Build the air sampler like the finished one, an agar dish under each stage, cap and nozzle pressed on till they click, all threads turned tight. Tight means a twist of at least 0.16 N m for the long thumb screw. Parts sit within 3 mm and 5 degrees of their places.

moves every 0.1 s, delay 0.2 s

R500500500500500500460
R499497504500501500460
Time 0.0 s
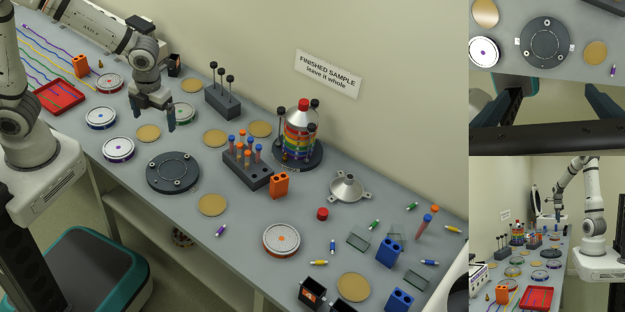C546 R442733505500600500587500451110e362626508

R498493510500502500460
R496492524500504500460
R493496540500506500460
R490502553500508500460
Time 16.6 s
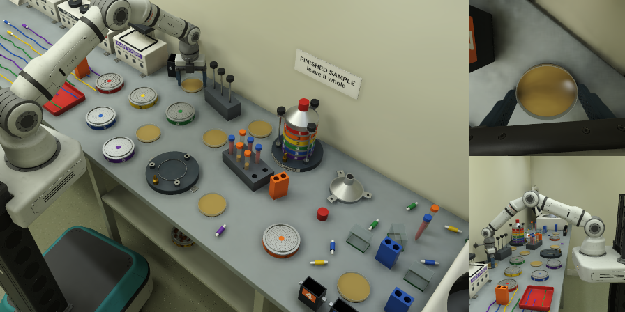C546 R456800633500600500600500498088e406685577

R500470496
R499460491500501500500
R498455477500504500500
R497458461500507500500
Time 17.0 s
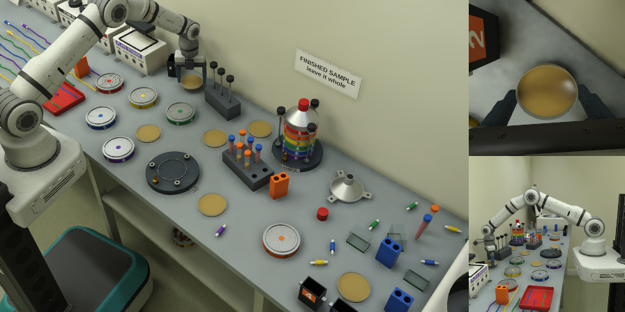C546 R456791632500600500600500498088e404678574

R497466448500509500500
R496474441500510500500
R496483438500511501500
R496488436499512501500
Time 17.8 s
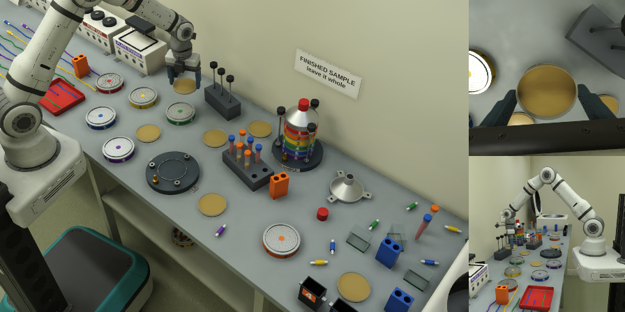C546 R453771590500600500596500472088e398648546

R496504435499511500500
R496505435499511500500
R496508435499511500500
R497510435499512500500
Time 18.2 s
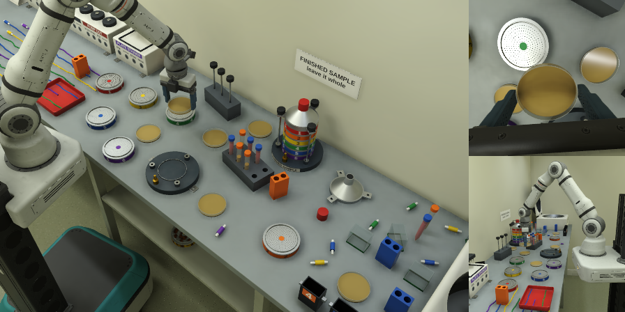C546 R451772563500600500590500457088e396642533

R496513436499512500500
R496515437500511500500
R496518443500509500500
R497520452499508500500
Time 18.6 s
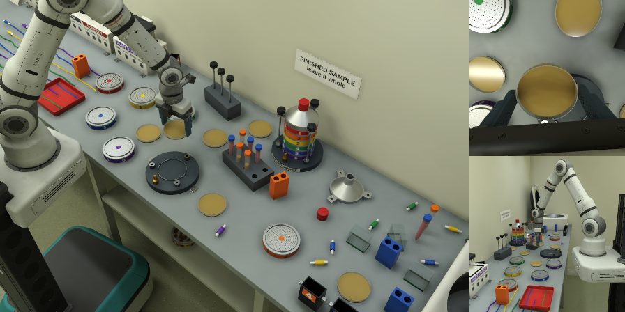C546 R449776537500600500582500443088e398641521

R498520468499506501500
R500517482
R500511492499501500500
hold
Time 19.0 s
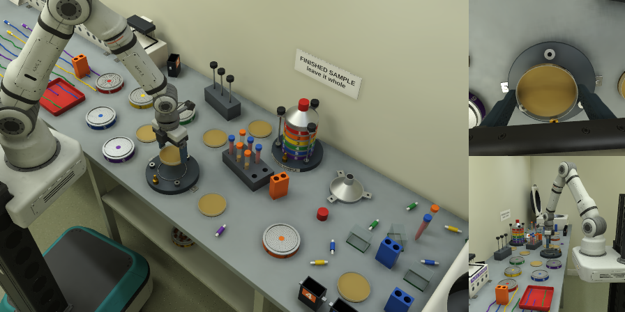C546 R448784520500600501576501435088e404644514

R500500500
hold
hold
hold
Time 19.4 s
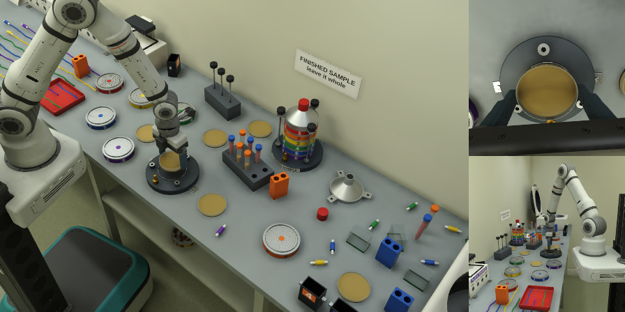C546 R448786518500600500576500435088e405645514

R498503498
R496508495
R496513495
R498515497
R500513500
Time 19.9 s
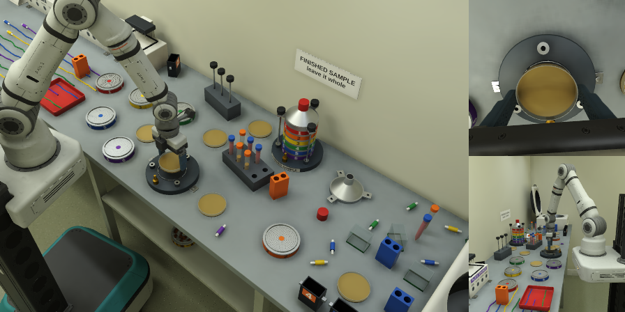C546 R447788517500600500576500435088e407646514

R500510500
R500507500
R500507500
hold
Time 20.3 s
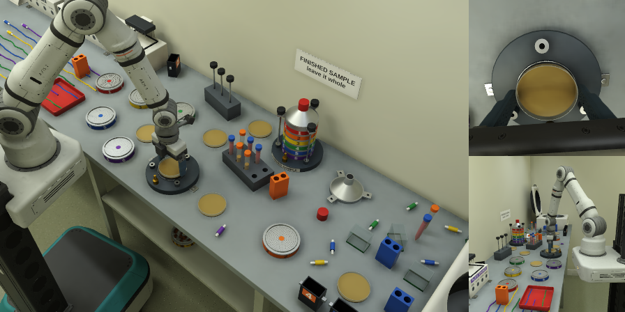C546 R447793517500600500576500435088e410649514

hold
hold
R500501500500500500511
hold
hold
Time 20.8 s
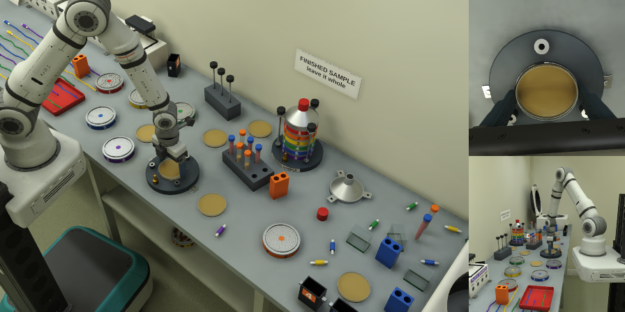C546 R447794517500600500576500435088e411650514

hold
R499496500
R499489500
R499482502
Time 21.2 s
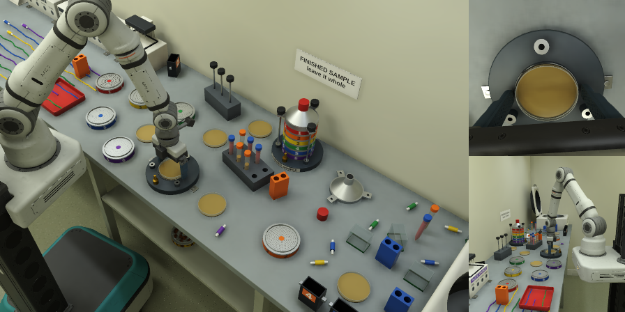C546 R447795517500600500576500435099e411650514

R497478506500498500500
R494473513500496500500
R489466522500493500500
R486463530500491500500
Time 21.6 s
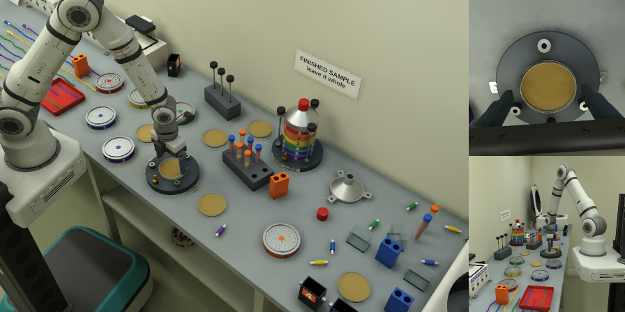C546 R446787519500600500577500436099e404644515

R484466533500490500500
R487478528501491500500
R491492520501494501500
R495501511500497501500
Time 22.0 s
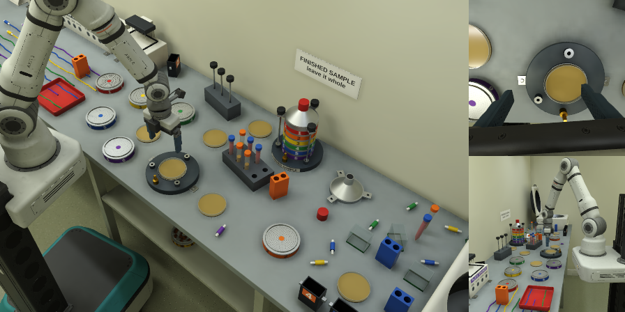C546 R441773530501600499584499446099e390636519

R498502505
hold
hold
hold
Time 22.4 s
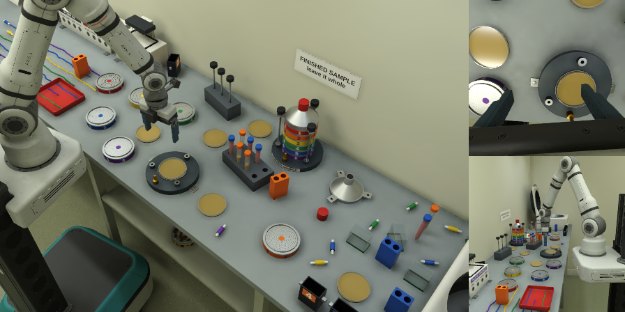C546 R439773535500600499586500449099e390636521

B498500502
B494500508
B487500519
B480499533
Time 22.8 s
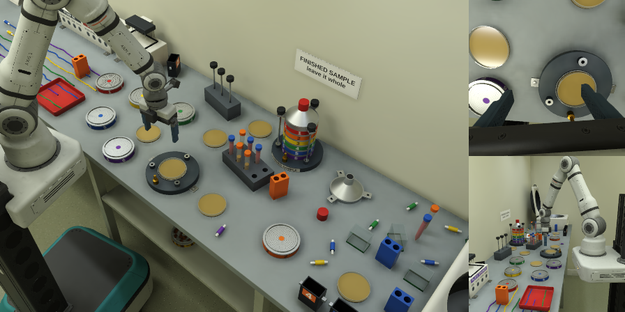C546 R439773534500600500586500449099e389636520

B472499545
B465499557
R499500501 B459499570
R499499501501499500500 B454498582
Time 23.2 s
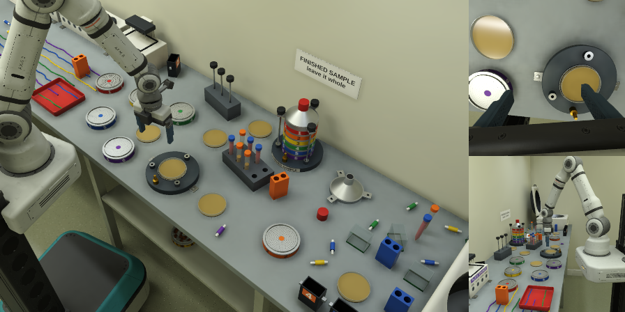C546 R432773532500600500589500455099e383636514

B450497594
B446496605
B444495612
B441494618
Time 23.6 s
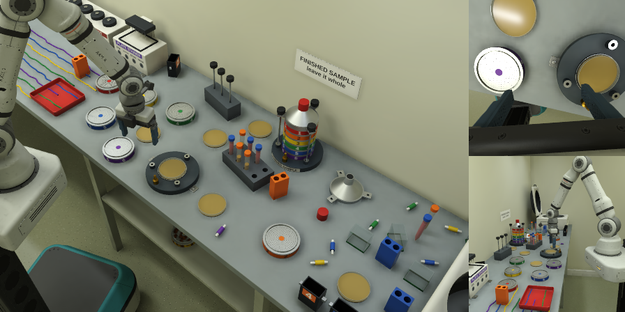C546 R418773528500600500595500469099e372636502

R500500500 B440492623
B440492624
R499500501 B442492624
B441488617
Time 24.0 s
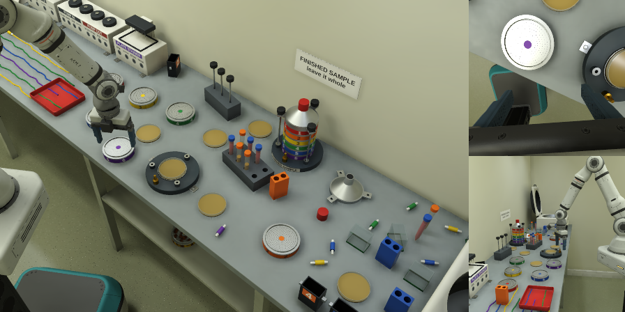C546 R399773522500600500600501491099e358636488

R503501498500500500500 B444489605
B450493593
R496500503 B453490584
B455488564
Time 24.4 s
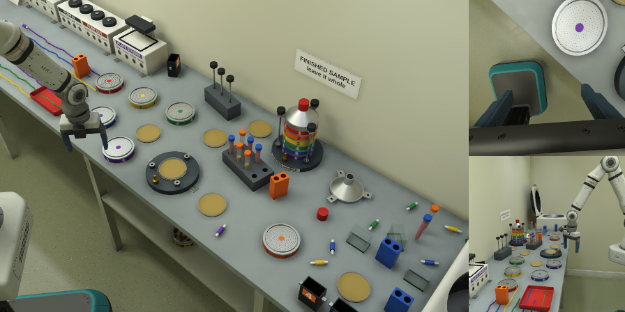C546 R377773517499600500598500518099e346636473

R507500497 B465494544
B472494536
R499500501 B478492521
B486493511
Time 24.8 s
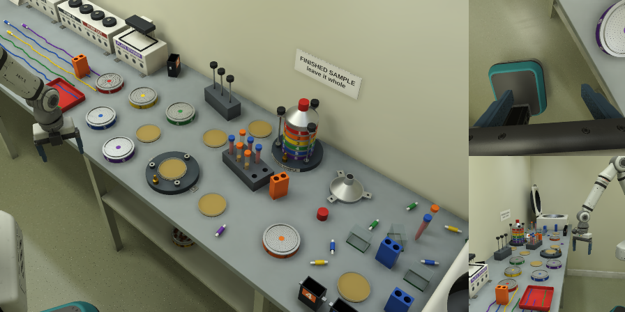C546 R361773508500600500593500536099e342636460

R500500501500501500500 B494493504
B499493498
B501493492
B501493482
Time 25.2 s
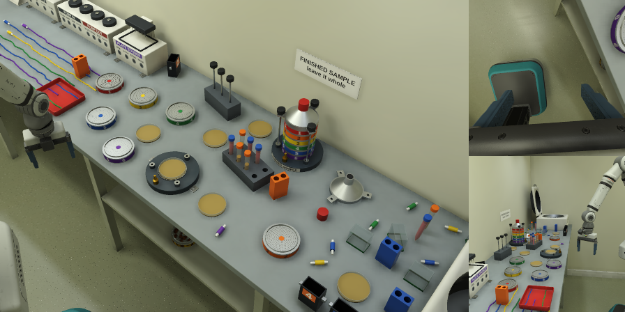C546 R361773504500600500592500539099e342636456

B502493470
R501500500 B502492459
B501493448
B500492437
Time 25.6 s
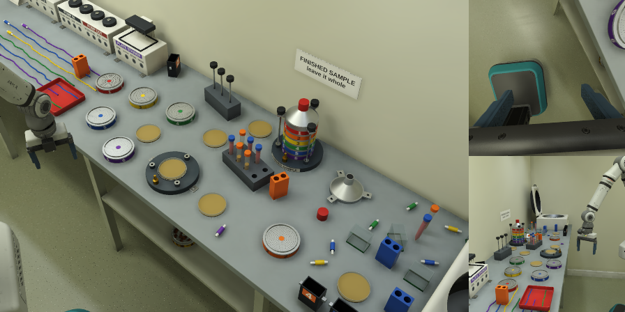C546 R365773503500600500594500535099e345636455

R501500499 B501492426
B501492416
B500492407
B500492399
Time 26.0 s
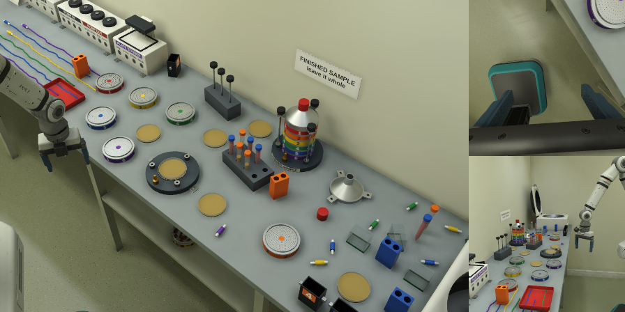C546 R377773497500600500597500524099e352636452

B500490393
R501500500 B500490387
B499491383
R499499498 B500489380
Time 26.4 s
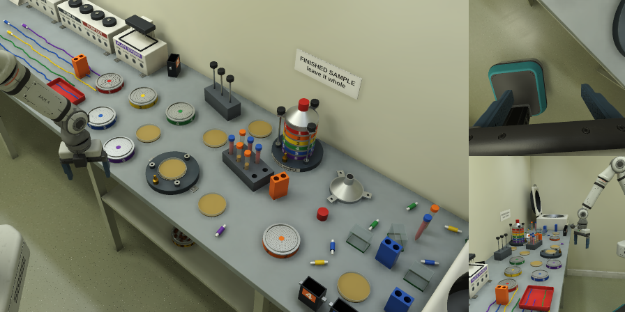C546 R396773486500600500600500504099e362636446

B500488382
B496491381
B496489379
B498484386
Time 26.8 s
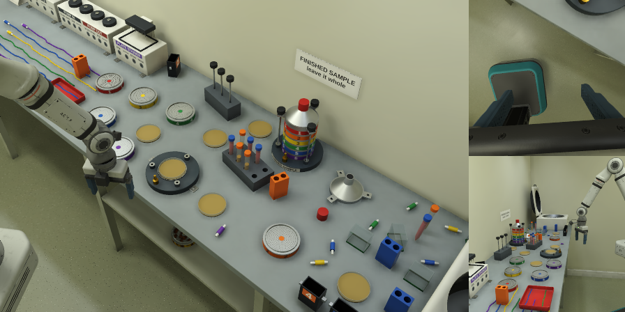C546 R415773466500600500598500479099e372636436

B495487390
B493489391
B496483400
B496483404
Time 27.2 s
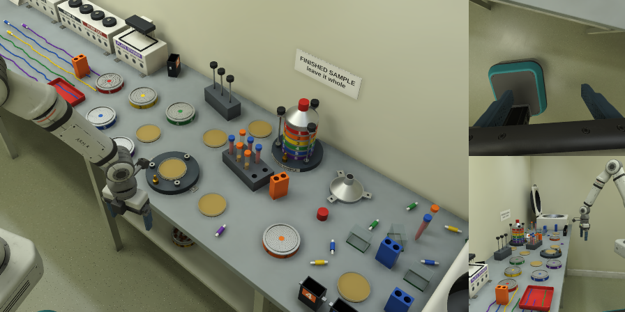C546 R428773442500600500589500454099e380636424

B494486411
B496482418
B497480432
B493484442
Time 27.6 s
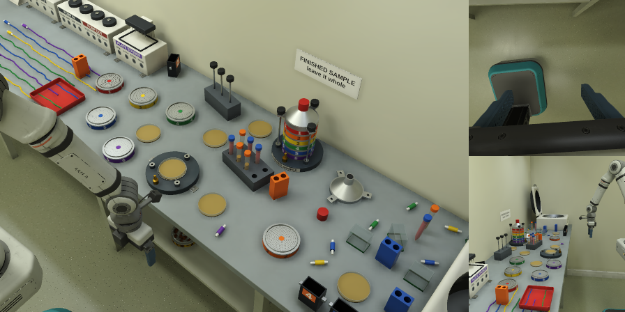C546 R434772418501600500576499435099e385636412

R494496501 B494482443
B495480448
B496481453
B497481460
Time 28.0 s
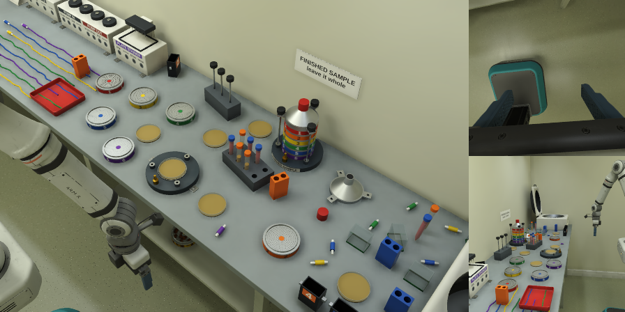C546 R437772406500600500568500427099e386636406

B500480471
B503480480
R500501501 B510480484
B520480486
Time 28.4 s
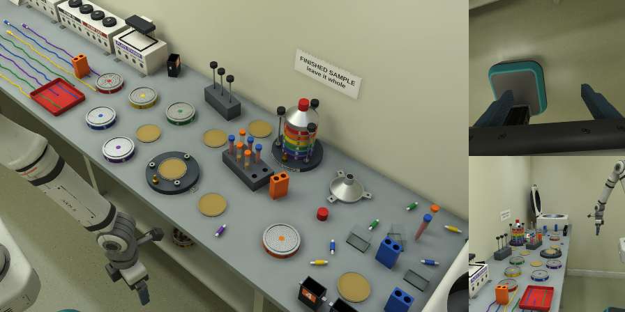C546 R437773398500600500563500422099e386636402

R502501501 B531480492
B540482498
B547483497
B551484494
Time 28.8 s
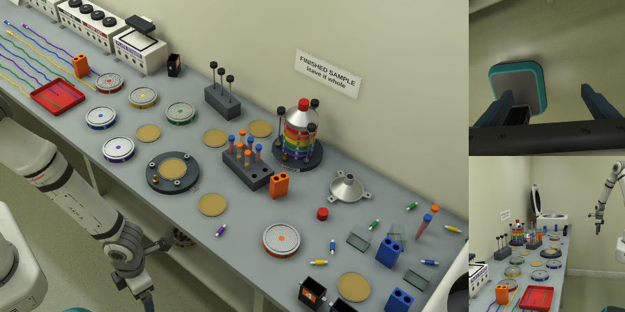C546 R444773395500600500557500418099e395636405

B552484491
R499500501 B552484490
B550484490
B545485492
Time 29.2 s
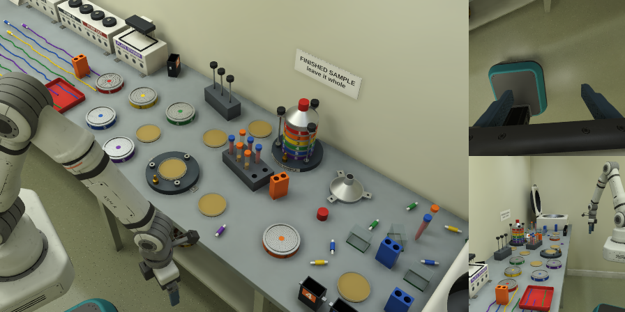C546 R459773401500600500553500415099e411636413

B538485496
B529484501
B519484506
hold
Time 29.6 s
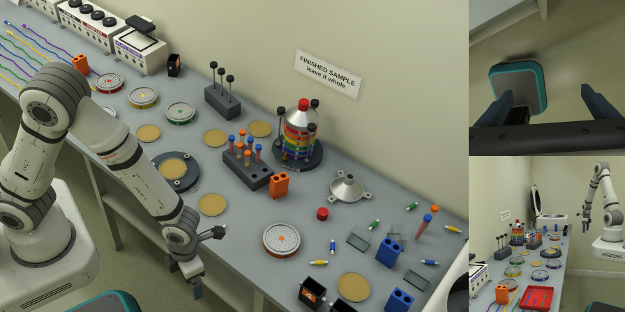C546 R472773405500600500549500413099e423636418

R499499499
hold
hold
hold
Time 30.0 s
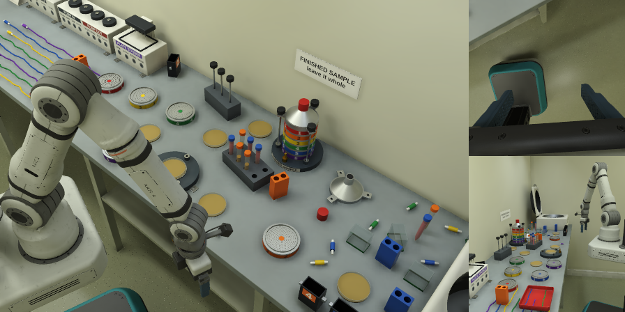C546 R474773407500600500549500413099e424636419

hold
hold
B501500501
B508500505
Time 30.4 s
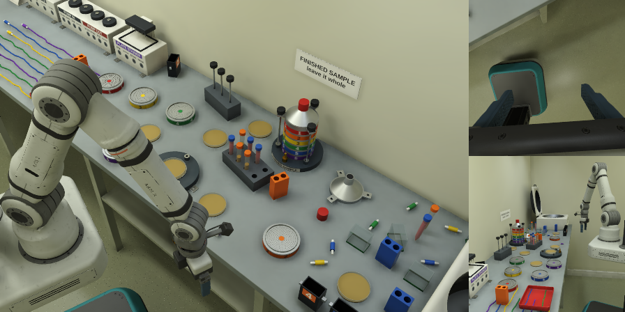C546 R474773407500600500549500413099e424636420

B520500510
B533501519
B540502530
R500500501 B545503540
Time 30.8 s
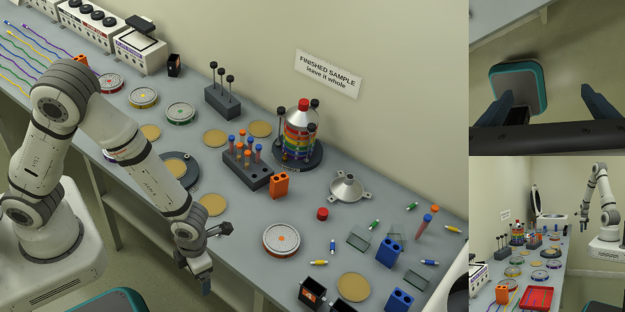C546 R477773409500600500549500413099e430636423

B547504545
B545504546
B539504543
B530505535
